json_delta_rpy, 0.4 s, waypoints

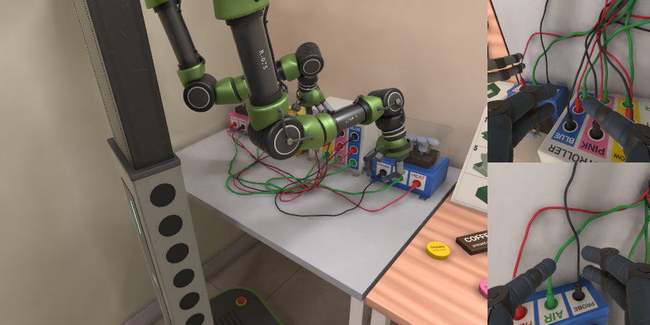R 502 -232 110, -2 32 -95, -28 91 31, 27, tips 0 -23 146, 12 22 147, -12 22 146. L 458 -45 214, 23 -37 -90, -3 92 -39, 27, tips 0 23 145, 12 -21 147, -12 -22 146. Base. Camera -267 -834 701, 41 77 -49, 86 -51 -10

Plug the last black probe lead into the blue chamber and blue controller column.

{"right": {"position": {"x": -9.7, "y": -6.5, "z": 0.6}, "rotation": {"roll": 0.0, "pitch": 0.3, "yaw": 0.1}, "thumb": {"thumb_x": 0.0, "thumb_y": -0.5, "thumb_z": 0.2}, "index": {"index_x": 0.0, "index_y": 0.2, "index_z": 0.1}, "middle": {"middle_x": 0.0, "middle_y": 0.7, "middle_z": -0.1}}, "left": {"position": {"x": -11.4, "y": 1.2, "z": 0.6}, "rotation": {"roll": -0.3, "pitch": -0.3, "yaw": -0.5}, "thumb": {"thumb_x": 0.0, "thumb_y": 0.9, "thumb_z": 0.4}, "index": {"index_x": 0.0, "index_y": -1.0, "index_z": 0.0}, "middle": {"middle_x": 0.0, "middle_y": 0.2, "middle_z": -0.1}}, "base": {"forward": 0.2, "left": 0.0, "turn_left": 0.0}}
